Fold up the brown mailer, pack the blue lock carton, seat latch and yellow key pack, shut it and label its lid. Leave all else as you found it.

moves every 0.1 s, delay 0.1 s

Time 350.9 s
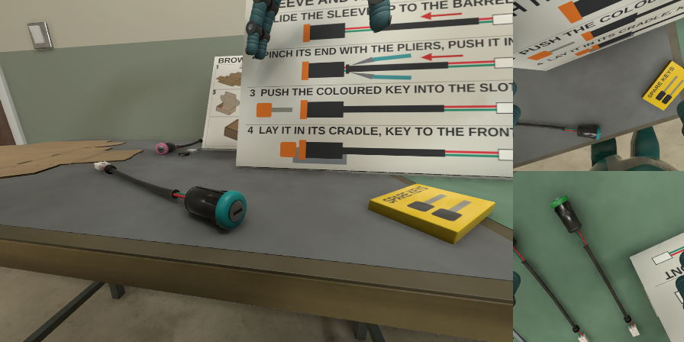C515 R600480291500600500417501555126t500425646i512574647m488574647e622434222 L515470315500600500583500444126t500575645i512426647m488426647e444425335 E533516

hold
R500497500 L500497500e502504503
R499489500e502502502 L500490499e507509508
R499480500e502499504 L500481499e509507509
R500476500e500493503 L500475500501500500500e510502507
R500473500501500500500e499490503 L499473500e511500505
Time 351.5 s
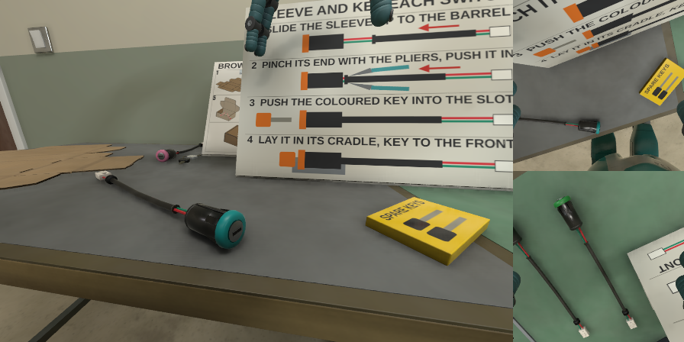C515 R600479291500600500417500555126t500425646i512574647m488574647e622439222 L514468314500600501583500444126t500575645i512426647m488426647e446432336 E533516

R500477499e499490503 L500477500e509497503
R500480500e498489502 L500481500e508495502
R501485501499500500500e498490503 L500486500e507497502
Re499494503 L501492500499500501500e506502502
R500501500 L501499501e504505502
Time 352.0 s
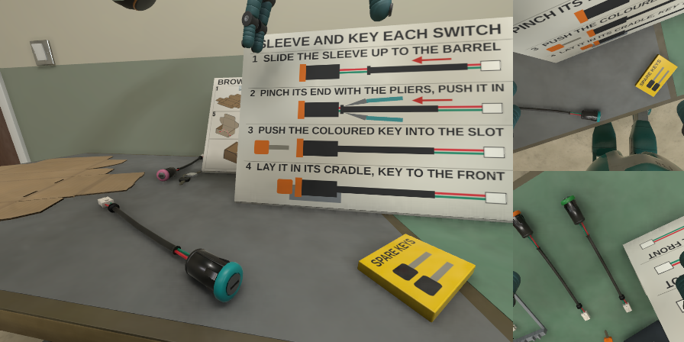C515 R599479290500600500416500555126t500425646i512574647m488574647e621445223 L514469313500600501583500444126t500575645i512426647m488426647e450442337 E533516

Le504505501
hold
R500498500
hold
hold
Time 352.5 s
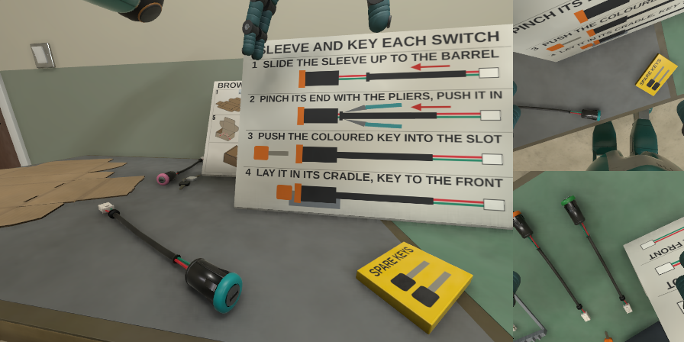C515 R599481290500600500416500555126t500425646i512574647m488574647e620445222 L514470313499600500583501444126t500575645i512426647m488426647e451445337 E533516

B499502501
B498505502
B496508504
B495510505
B494513506
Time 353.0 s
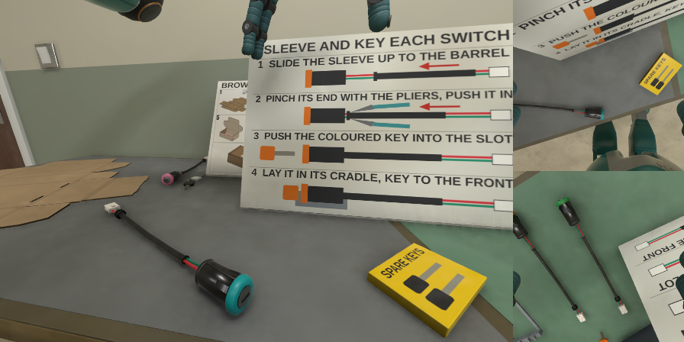C515 R599481290500600500416500555126t500425646i512574647m488574647e621445222 L514470313499600500583501444126t500575645i512426647m488426647e452445337 E533516

B492515507
B491517508
B490520510
B489522511
B488524512
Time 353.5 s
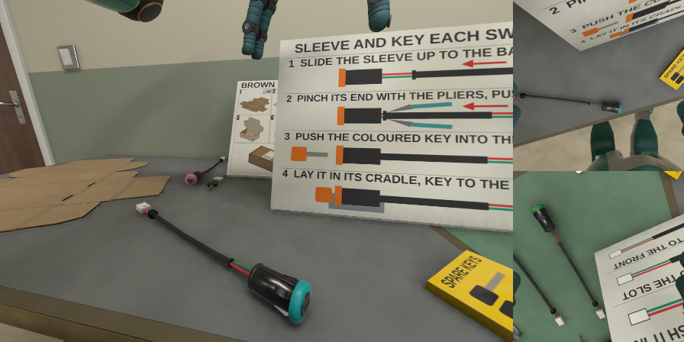C515 R599481290500600500416500555126t500425646i512574647m488574647e622445222 L514470313499600500583501444126t500575645i512426647m488426647e453445337 E533516

B487526512
B487528513
B486529514
B484531515
B483533516
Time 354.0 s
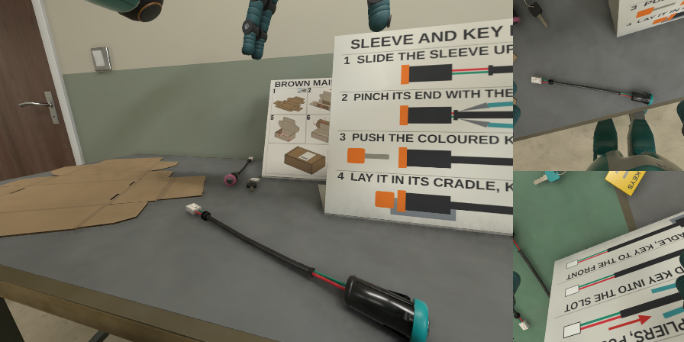C515 R599481290500600500416500555126t500425646i512574647m488574647e622445221 L514470313499600500583501444126t500575645i512426647m488426647e454445337 E533516

B482534517
L499500500 B482535517
B482537518
B481538518
B480539519
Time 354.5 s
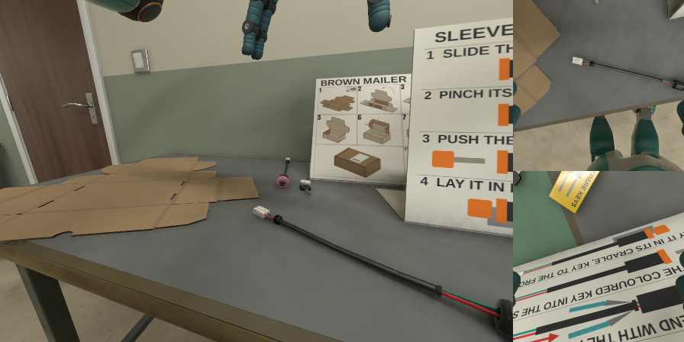C515 R599481290500600500416500555126t500425646i512574647m488574647e623445221 L514470313499600500583501444126t500575645i512426647m488426647e454445337 E533516

B480539519
B480539519
B480539519
B480540520
B480540519
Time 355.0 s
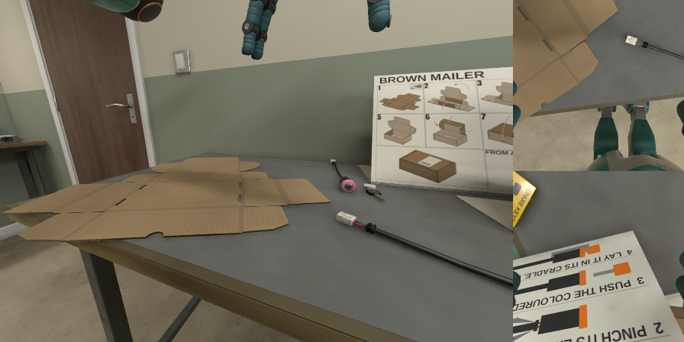C515 R599481290501600500416500555126t500425646i512574647m488574647e620445222 L514470313499600500583501444126t500575645i512426647m488426647e451445337 E533516

B480540519
B480539519
B481538519
B481538518
B481537518
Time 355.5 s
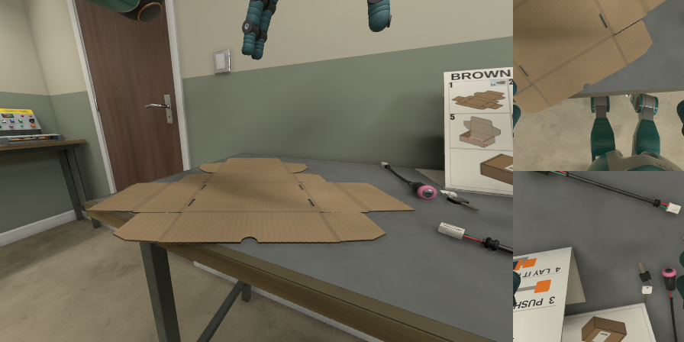C515 R599481290501600500416500555126t500425646i512574647m488574647e623445221 L514470313499600500583501444126t500575645i512426647m488426647e454445337 E533516

B482536518
B482535517
B483534516
B484533516
B485530515
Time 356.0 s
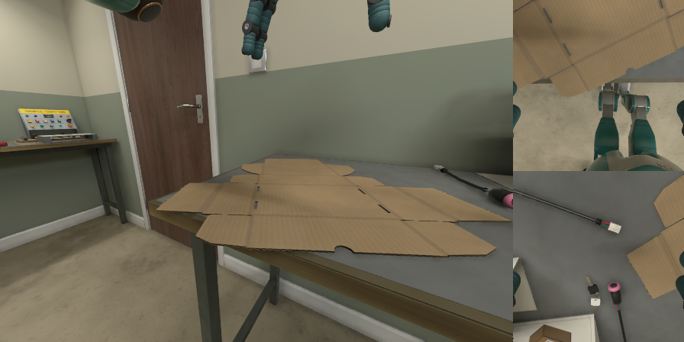C515 R599481290501600500416501555126t500425646i512574647m488574647e623445221 L514470313500600500583501444126t500575645i512426647m488426647e454445337 E533516

B485529514
B486527513
B487526512
B489523511
B490521510
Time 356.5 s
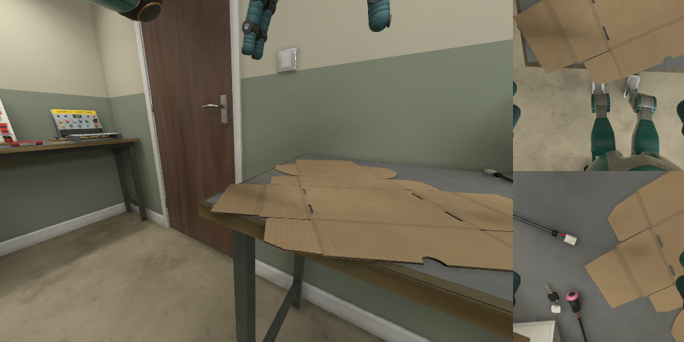C515 R599481290501600500416501555126t500425646i512574647m488574647e622445222 L514470313500600500583501444126t500575645i512426647m488426647e453445337 E533516

B491519509
B492516508
B493514507
B494512506
B495509504
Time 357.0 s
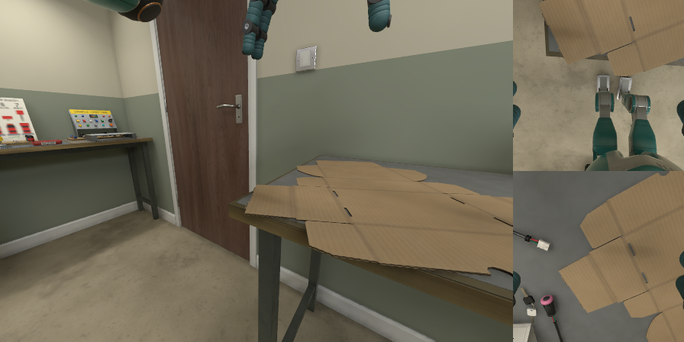C515 R599481290501600500416501555126t500425646i512574647m488574647e621445222 L514470313500600500583501444126t500575645i512426647m488426647e451445337 E533516

B497506503
B498504502
hold
hold
hold
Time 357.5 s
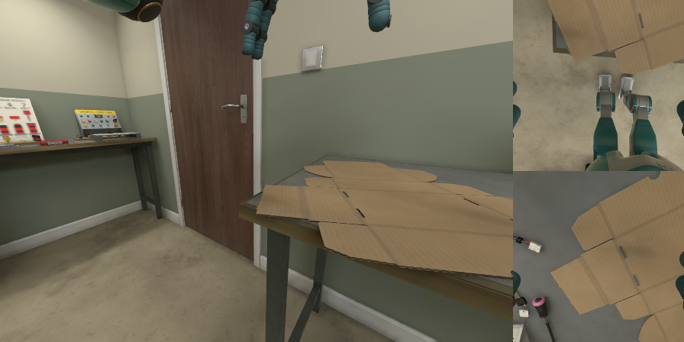C515 R599481290501600500416501555126t500425646i512574647m488574647e620445222 L514470313499600500583501444126t500575645i512426647m488426647e451445337 E533516

E497500
E479503
E448506
E415510
E393513
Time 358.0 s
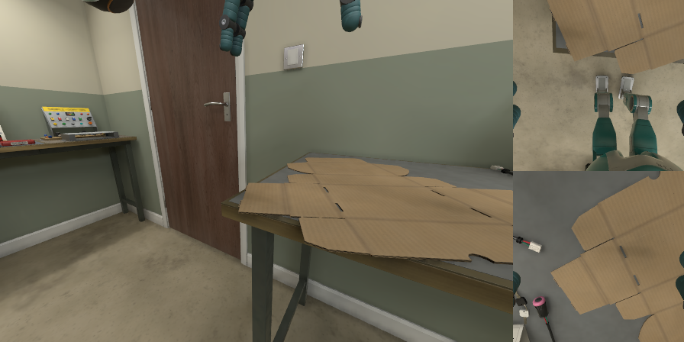C516 R591481302501600500410500544126t500425646i512574647m488574647e620445237 L503470314499600500589501455126t500575645i512426647m488426647e438444331 E526516

E388513
E403512
E436508
hold
hold
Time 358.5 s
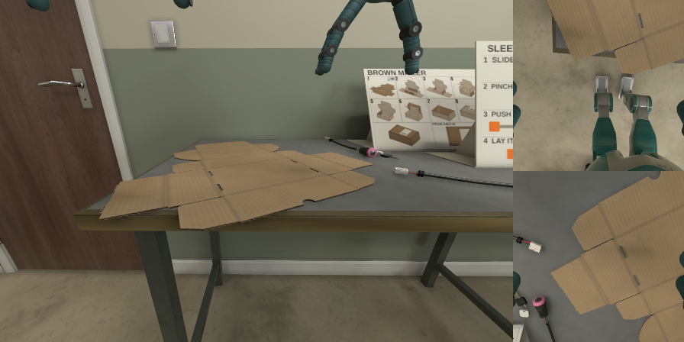C520 R544479337500600500400500496126t500425646i512574647m488574647e601444294 L461468306499600500600501503126t500575645i512426647m488426647e396443290 E498520

hold
hold
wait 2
R499505513504489498500t500502500i500498500m500498500e496495501 L494503504501499496500t500497500i500503500m500503500e489499491
R498511525507478496500t500511500i500489500m500489500e492495503 L489507509502498492500t500489500i500511500m500511500e478498482
R497513530508474495500t500512500i500488500m500488500 L486509510502497490500t500488500i500512500m500512500e475499478
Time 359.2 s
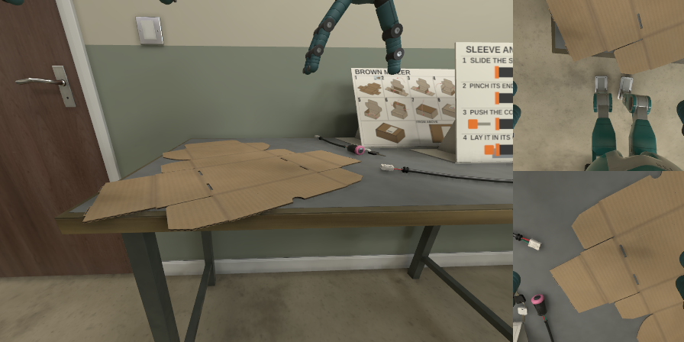C520 R541480340501600502401502488126t500426646i512573647m488573647e598443297 L458469306501600500600499506126t500574646i512427647m488427647e393443286 E496520

R497512530509474495500t500510499i500489499m500489499 L487508510502497490500t500490500i500511500m500511500e476499477
R498513530509474496500t500507499i500490499m500490499 L487508510502497490500t500493500i500511500m500511500e478502478
R499513530509474496500t500506500i500496500m500496500 L487508510502498491500t500494500i500511500m500511500
R498512530509474495500t500506500i500495500m500495500 L487508510502498490500t500494500i500511500m500511500
R498514530509474495500t500500501 L487509510502497490500t500494500i500511500m500511500
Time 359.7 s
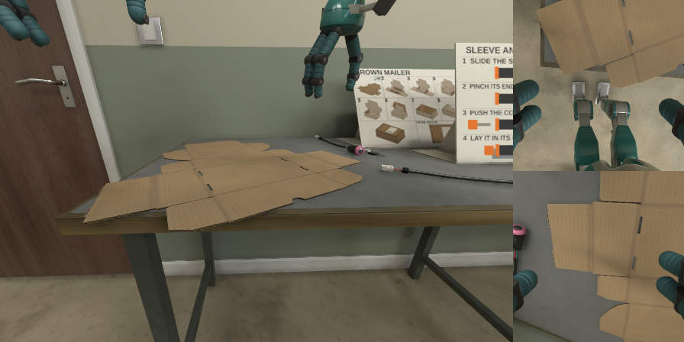C520 R540487357505598519419515444098t500441645i512556646m488556646e594445300 L452474311519598504598481510096t500559646i512446647m488446647e380444274 E496520

R499513530509474495500t500507502i500488501m500488501 L487508510502497491500t500493500i500504500m500504500
R499512529509474496500t500502500i500499500m500499500e499514503 L488508510502497491500t500492500i500504500m500504500e487511484
R499513529509474496500t500504500i500497500m500497500 L487508510502497491500t500491500i500503500m500503500
R499513530509474495500t500500499i500504500m500504500 L487508510502498491500t500500499
R499512530509474495500i500503500m500503500 L487508510502498490500t500490499i500512499m500512499
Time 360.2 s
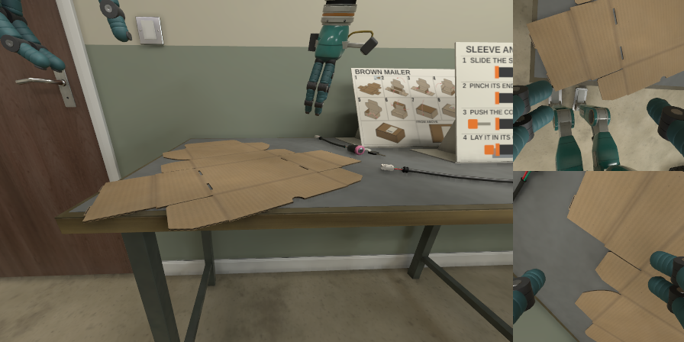C520 R539494373499594535456531416087t500446646i512550647m488550647e593451302 L446478317536593508592463515076t500548646i512455647m488455647e372449265 E496520

R498513529509474496500t500499499 L487509510502497490500t500498500i500501500m500501500
R499513530509474496500 L487509510502497491500t500498500i500501500m500501500
R499512530509474495500 L488508510502497491500t500501500i500495500m500495500
R499513530509474495500 L488509510502497490500
R499513529509475496500 L487509509502498491500i500498500m500498500
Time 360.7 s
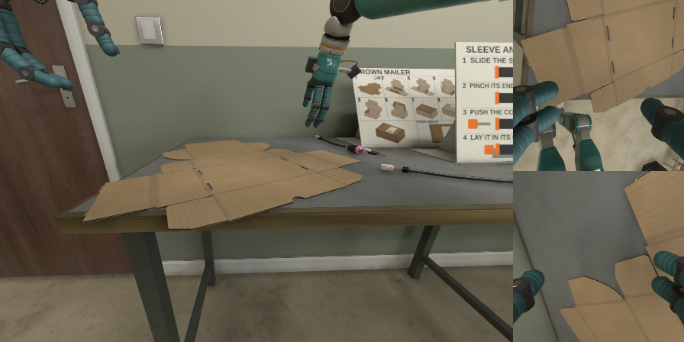C520 R538501390487588546503547412090t500446645i512553647m488553647e590457304 L439482323552585513583447517068t500544646i512459647m488459647e367452256 E496520

R500518527508477496500 L487509509502498491500
R500522522507480496500 L488508510502497490500
R500523512504488498500 L488509510502497490500
R500522504502495499500 L487509510502497491500
R501521500 L487509509502497491500
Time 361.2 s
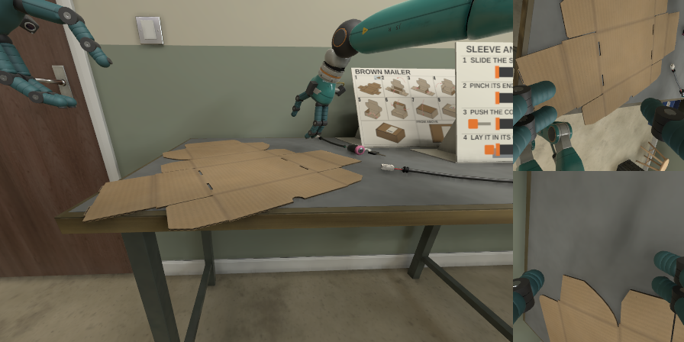C520 R538511403474583549538556426090t500446645i512553647m488553647e584465306 L433486328566573519571432519070t500544645i512457647m488457647e364454250 E496520

R500520499 L489508509502497491500
R500513499 L493505506
L498502502501500498500
L500500500
hold
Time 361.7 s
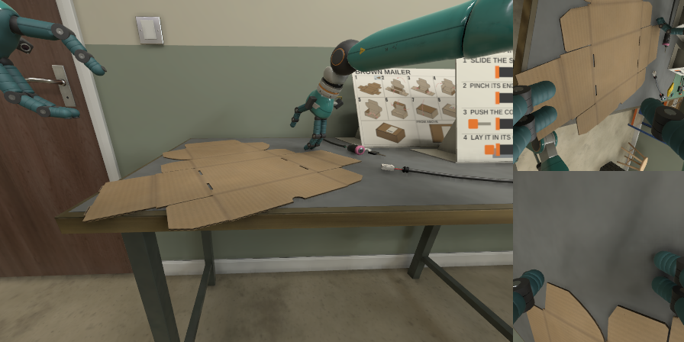C520 R538518403474583550539556427090t500446645i512553647m488553647e584469306 L429489332573564523561423519070t500544645i512457647m488457647e363456247 E496520

hold
R500501500
R500502500
R500503500
R501503499
R505503491500502500500
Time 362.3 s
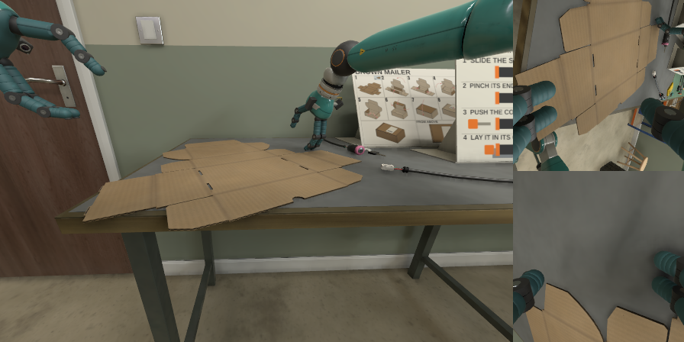C520 R538519403474583550539556427090t500446645i512553647m488553647e584469306 L429489332573564523561423519070t500544645i512457647m488457647e363456247 E496520

R509504482500505500500
R511504477500506500500
R511503477499506500500i500503499m500503499
R511503477499506500500m500504499
R510503476500507500500i500504499
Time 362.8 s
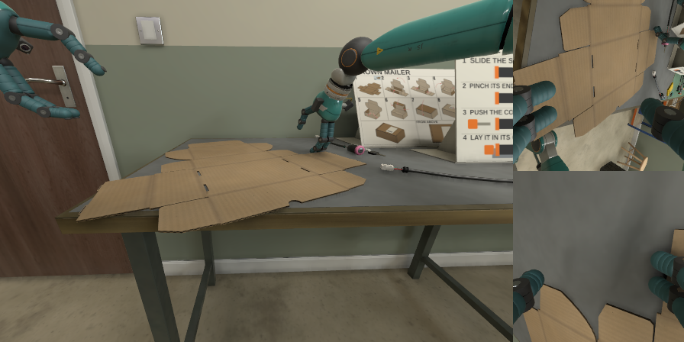C520 R543520393479583552532556423087t500446645i512550647m488550647e597468300 L429489332573564523561423519070t500544645i512457647m488457647e363456247 E496520

R509503476500507501500i500505499m500505499
R509504476499507501500i500505500m500505500
R508504476499507500500m500506500
R507504475499507500500i500506500
R507504475499507500500i500506500m500506500
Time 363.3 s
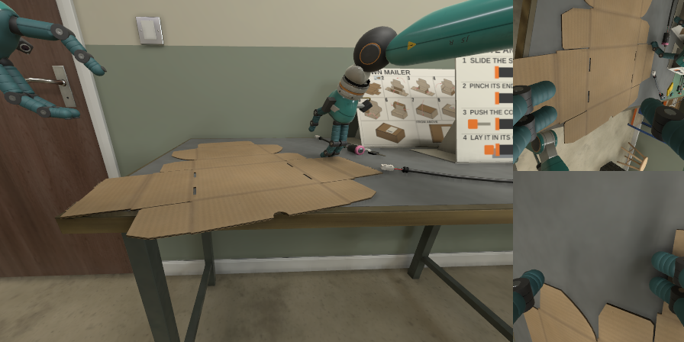C520 R547519382485583554522556420088t500446645i512551646m488551646e606466295 L429489332573564523561423519070t500544645i512457647m488457647e363456247 E496520

R506504474499507500500m500507500
R505504474499507500500i500507500
R505504476500506500500m500507499
R503504485500504500500m500508499
Ri500507499
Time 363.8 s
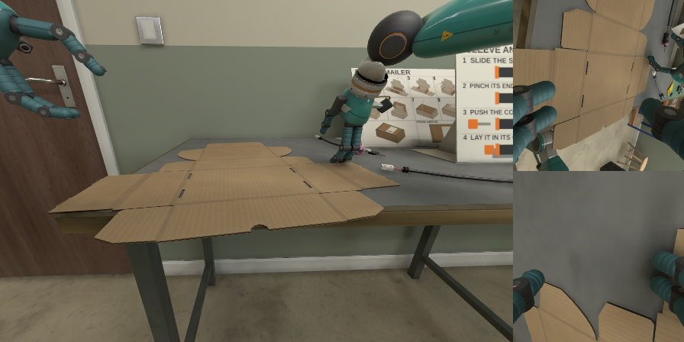C520 R550519369491582556512557418088t500446645i512551647m488551647e612465289 L429489332573564523561423519070t500544645i512457647m488457647e363456247 E496520

Ri500508499
Rm500508499
R500502498t500505500i500499500m500500499 L500501501
R498487498t500513500i500489500m500489500 L501503505500501498500
R493472495i500489500m500488500 L502506508501502496500
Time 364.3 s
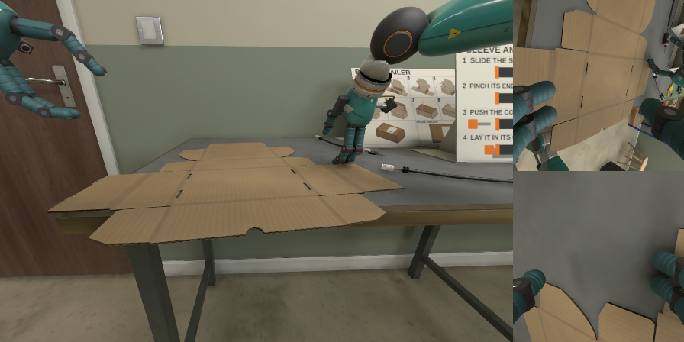C520 R550518367492583555511556418082t500451645i512549647m488550646e613464289 L429490333574563523561423519070t500544645i512457647m488457647e363457248 E496520

R483476482500500500500i500488500m500487500 L502507510501502495500
R474493465t500504500i500488500m500488500 L501507510501502495500
R469501458499500500500t500503500i500489500m500489500e494499505 L502507510501502495500
R468503458t500506500i500495500m500495500e491500508 L502507510501502495500
R469504458499500500500t500506500i500499500m500499500e486503511 L502507511501502495500
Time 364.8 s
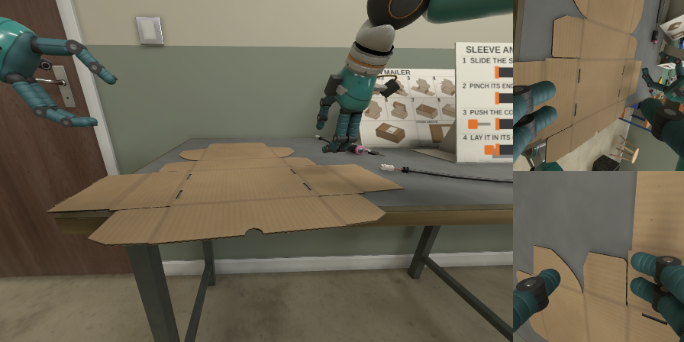C520 R538512352492583555511556418056t500460645i512533647m488533647e611462290 L430493338580556521554417515070t500544645i512457647m488457647e365463252 E496520

R468505456t500508499i500494499m500494499e484506513 L501507511501502495500
R469503457499500500500t500503500i500497500m500497500 L501506511501502495500
R469504457t500505499i500496499m500496499 L502507510501502495500
R469504457498500499500t500515497i500489498m500489498 L502507510501502495500
R469503457t500502500i500498500m500498500 L502507511502502495500
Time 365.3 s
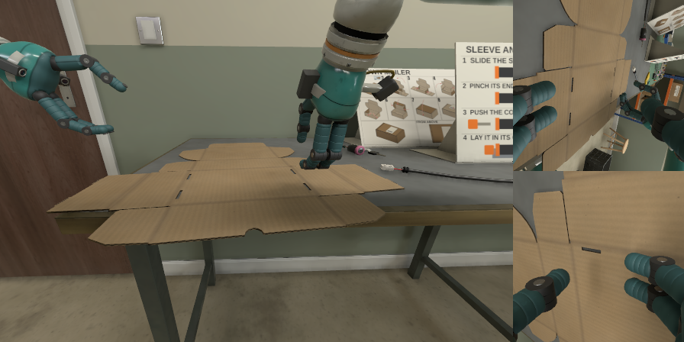C520 R521514329492584554511555417043t500469645i512529646m488528646e602465298 L431496343586548518546412512070t500544645i512457647m488457647e368471258 E496520

R469504457t500497501i500503501m500503501e458509519 L502507511502502494500
R469504458e454506518 L502507510501502495500
R468503457499500500500t500497501e448494518 L501507510501502495500
R468504456e442481516 L501507511501501495500
R470507458e439474511 L502507511501502495500
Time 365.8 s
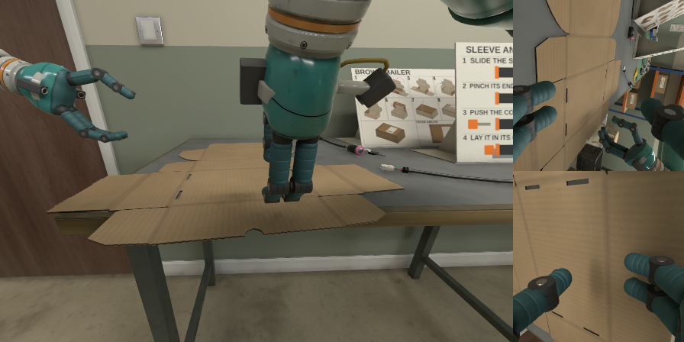C520 R502516304493584553511554417043t500469645i512529647m488529646e571465309 L432500350591537516537407508070t500544645i512457647m488457647e373479266 E496520

R474512463499500500500e442475504 L502507510501502495500
R485524478e462482501 L502508510501502495500
R495532494e484498500 L502507511501502495500
R498525510e501506500 L503506511501502495500
R498511519 L503506511501502495500
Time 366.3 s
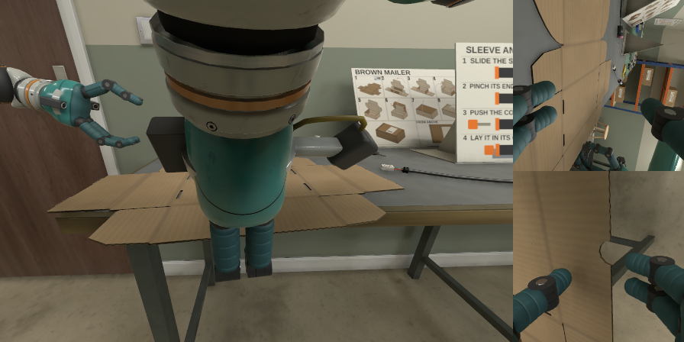C520 R495527294493584553511554416043t500469645i512529647m488529646e554459311 L433503355595529513528404505070t500544645i512457647m488457647e379484272 E496520

R497503523 L502507510501502495500
R496498523 L501507510501502495500
R498484515 L501507511501502495500
R499470507e506476498 L502507510501501495500
R499464504 L502504505501501497500
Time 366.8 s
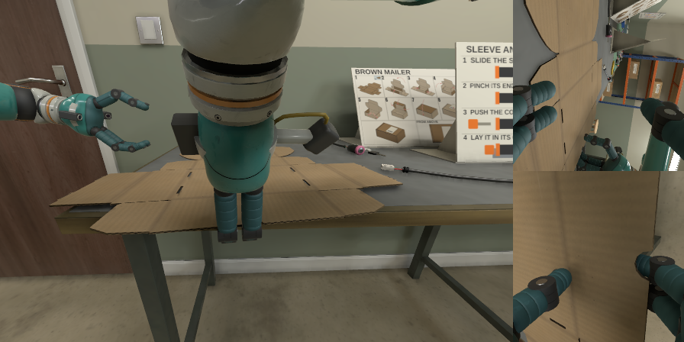C520 R494524304493585553511553416044t500469645i512529647m488530646e559457311 L434507361598519509519402502070t500544645i512457647m488457647e390487281 E496520

R498463503
R498463504
R497463506
R495464507e503476496
R493464508e502475494
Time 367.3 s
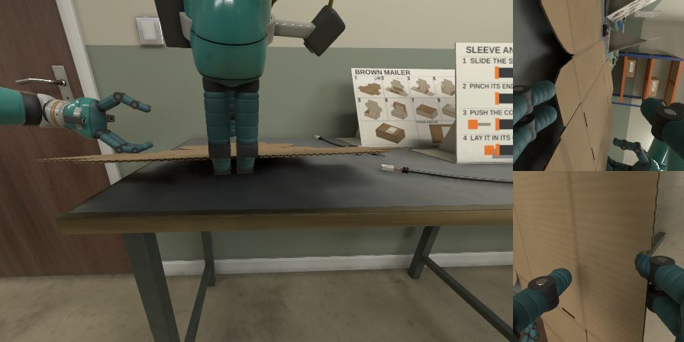C520 R492504307492585553511553416044t500469645i512529647m488530647e562444309 L434508361598517509517401502070t500544645i512457647m488457647e393487284 E496520

R492465508
R492466509
R492465510
R493467510
R496480506
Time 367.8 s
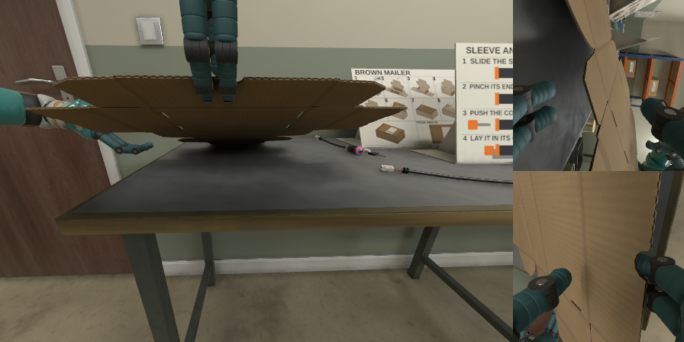C520 R488485312493585553511553416044t500469645i512530647m488530647e563433306 L434508361598517509517402502070t500544645i512457647m488457647e394487284 E496520

hold
hold
hold
L518501501
L535503502
L542504501
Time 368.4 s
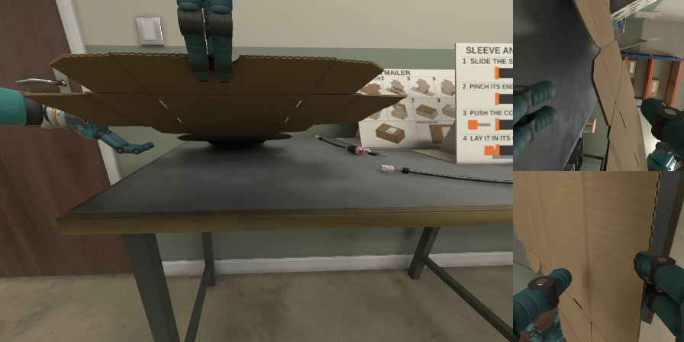C520 R488482313493585553511553416044t500469645i512530647m488530647e563431305 L437508362598517509517402502070t500544645i512457647m488457647e393488283 E496520

R500503499 L542503501
R501518494 L541503502
R502535489e495514505 L538503502
R503544488 L524502500
R502545488 L508502500
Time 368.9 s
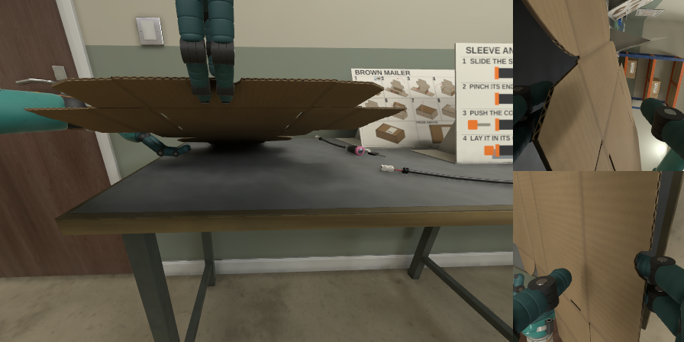C520 R488492310493585553511553416044t500469645i512530647m488530647e561436307 L461509362598517509517402502070t500544645i512457647m488457647e395494283 E496520

R501544489 L501505501500500503500
R501546490 L501511500499500505500
R502545492e491527505 L501508500500500504500
R502545493e492527504
R501539496e493525502
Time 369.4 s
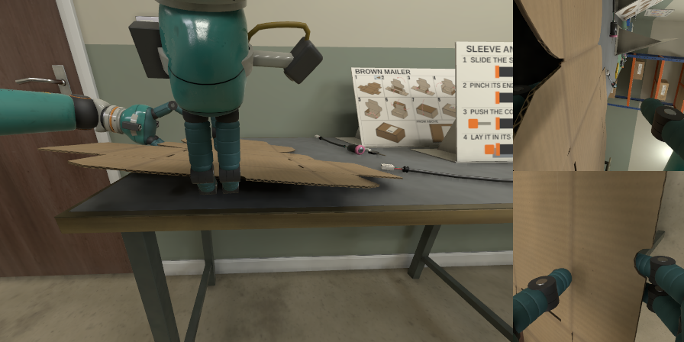C520 R489514305493585553511553416044t500469645i512530647m488530647e556448310 L462512362597522509522402502070t500544645i512457647m488457647e395493283 E496520

R500530496
R502520488500501500500
R504509479
R504494477500502500500
R503481478499503499500
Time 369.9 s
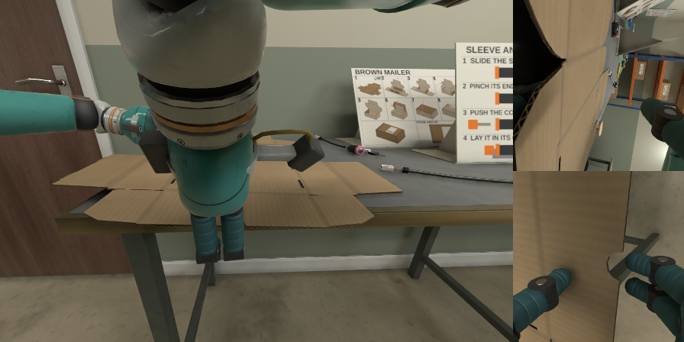C520 R490528299493585553510553416044t500469646i512530647m488530647e552459310 L462513362597523509522403502070t500544645i512457647m488457647e396493283 E496520

R502467487e493478498
R500460495e500471498
R500472499500500500500e504480499
R500490500e501492499
hold
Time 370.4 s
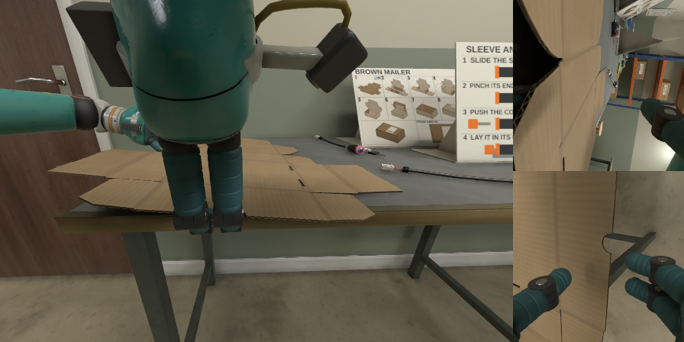C520 R491513293495585553509553416044t500469646i512530647m488530647e550450310 L462513362597522509522403502070t500544645i512457647m488457647e396493283 E496520

hold
hold
R500489517503500500500t500504500i500495500m500496500
R501480535506500501500t500505500m500495500
R502481543509500501500t500505500i500495500m500495500
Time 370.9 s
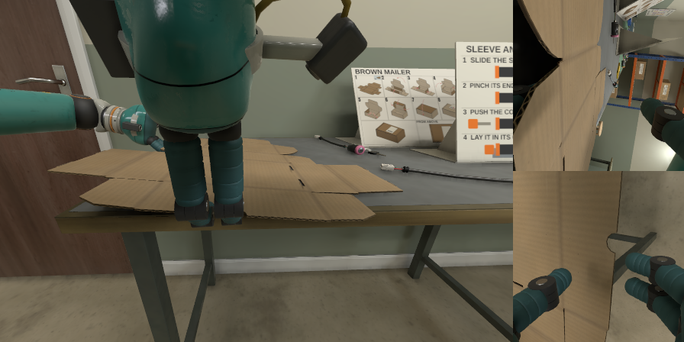C520 R491511296495584554509554416043t500470646i512529647m488529647e551448310 L462513362597522509522403502070t500544645i512457647m488457647e396493283 E496520

R503488544512500501500t500505500i500495500m500495500
R504500543515500502500t500505500i500495500m500495500e513498499 L500500500
R505510542518500502500t500505500i500495500m500495500
R505515540519500502500t500505500i500495500m500495500
R504518535516499502500t500505500i500495500m500495500
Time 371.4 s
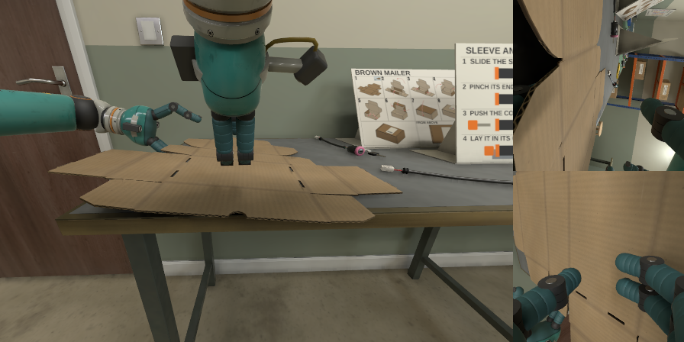C520 R493508320493568573507573432027t500478646i512521647m488521646e560446309 L462513362597522509522403502070t500544645i512457647m488457647e396493283 E496520

R503518524511499502500t500505500i500495500m500495500
R502519513506500501500t500505500i500495500m500495500
R500519505t500505500i500495500m500495500
R499518503501500500500t500505500i500495500m500495500e494510501
R500517502t500502500i500498500m500498500
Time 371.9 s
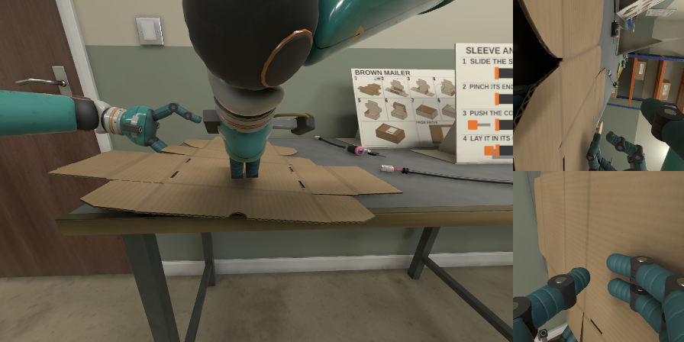C520 R494517331492555583505584445012t500485646i512514647m488514647e561455310 L462513362597523509522403502070t500544645i512457647m488457647e396493283 E496520

R500515502t500506498i500495498m500496499
R500510501t500513495i500490496m500492497
R500506501t500515493i500489496m500491496 Lm500504500
Rt500510495i500494498m500494498
Rt500494503i500507504m500507504 Lm500506500
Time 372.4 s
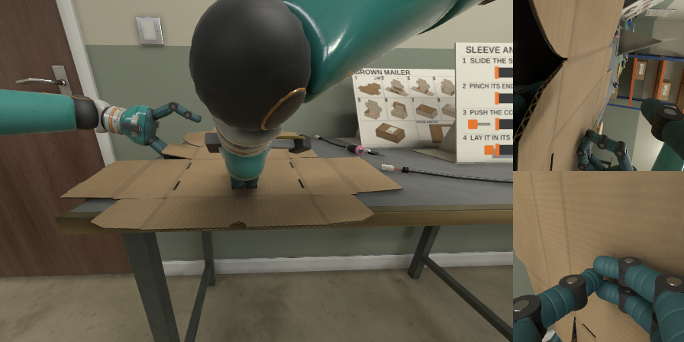C520 R494522332492555583505584446000t500496643i512504644m488504644e560458311 L462513362597523509522403502072t500544645i512457647m488454647e396493283 E496520

Ri500509504m500509504
R501505501i500510504m500509504 Lm500507499
R501508500i500509503m500509503
R501511500i500509503m500509503 Lm500508499
R501512500i500510503m500510503 Lm500509500
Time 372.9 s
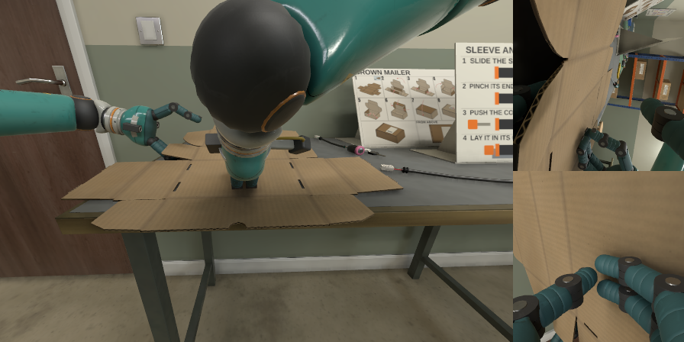C520 R494523332491554584505584446000t500490645i512505646m488506645e560459311 L462513362597523509523403501072t500544645i512457647m488453646e396493283 E496520

R501511500i500512503m500512504 Lm500511500
R501512501i500514504 Lm500512500
Ri500516504m500515504 Li500502500m500513500
R501512501i500517505m500516505 Lm500514499
Ri500519505m500518505 Lm500515499
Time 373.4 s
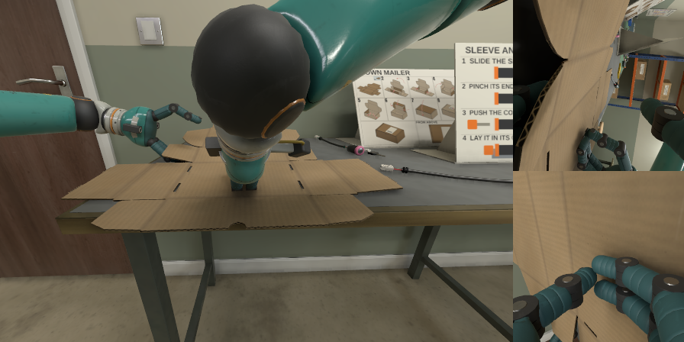C520 R494523332491554583505584446000t500490645i512503645m488503645e560460311 L462513362597523509523403501073t500544645i512456647m488452646e396494283 E496520

R501512501i500520505m500519505 Lm500516499
Ri500521506m500520506 Lm500517499
Ri500522506m500521506 Li500502499m500518499
Ri500523506m500522506 Lm500519498
Ri500524506m500522505 Li500502499m500520498
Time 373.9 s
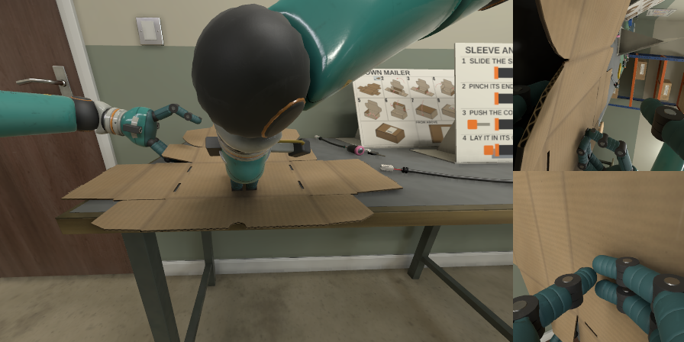C520 R494523332491554583505584446000t500490645i512504645m488504645e560460311 L462514362597523509523403501072t500544645i512457647m488452647e396494283 E496520

Ri500525505m500523505 Li500502500m500520498
Ri500525505m500523505 Lm500520498
R501514500i500525505m500524505 L501496501i500500501m500521498
Ri500526505 L507495505503501499500m500521498
R501514500m500524504 L512493507508503499500i500499500m500522498
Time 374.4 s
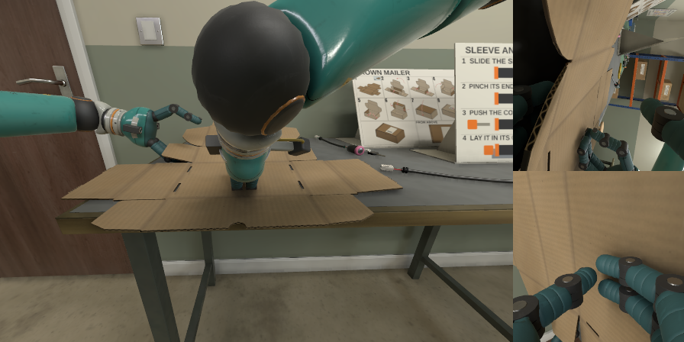C520 R494523333491554584505584446000t500490645i512506646m488507646e560459311 L462514362597523509523403501071t500544645i512458646m488454646e396494283 E496520

R500513499i500526505 L511488499517503500500
Ri500527505 L508483487525503500500m500523498
R499514496m500525505 L506483478529503500500
L506486475529503501500m500524498e476508475
R500514497i500528505m500526505 L507490473529505501500
